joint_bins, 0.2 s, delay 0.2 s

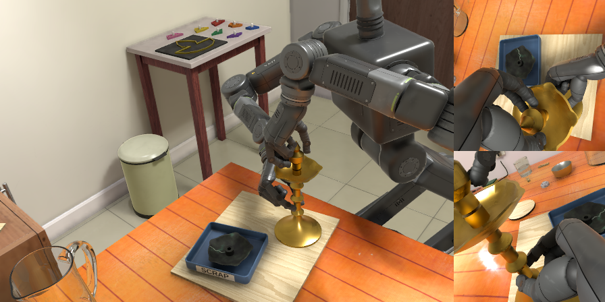R joints 75 11 -89 106 -146 30 -73, 357 247 92, -42 78 -47, 88 47 0, 4, tips 16 34 124, 16 60 125, 7 45 63, -10 43 56, -22 42 51. L joints -35 115 71 124 -72 91 -126, 356 252 234, -41 3 -91, -91 7 41, 34, tips 15 -22 124, 24 -71 126, 6 -71 126, -10 -43 56, -22 -42 51. Torso joints 185. Base. Camera 635 1002 758, -14 -83 -53, -97 23 -10

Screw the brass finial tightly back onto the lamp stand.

128 128 128 128 128 128 128 0 128 128 128 128 128 128 128 128 128 128 128 128 128 128 128 133 134 123 129 136 143 223 100 128 128 128 128 127 128 128 128 128 128 128 131 128 129 130 128 128 128 128
